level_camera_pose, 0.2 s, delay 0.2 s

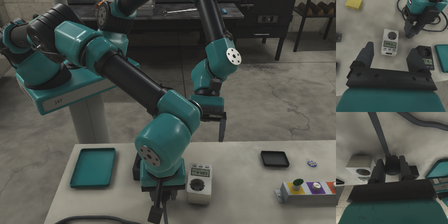R -17 531 410, -1 99 17, -100 0 -6, 35. L 89 465 541, -14 47 -87, -99 0 16, 82. Camera 1381, -1 59 81, 100 1 0
R496633352499599517400500494035 L522616385486547413401500516082

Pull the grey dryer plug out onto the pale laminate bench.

R496633353499599516400500494000 L523614387486547413401500516082
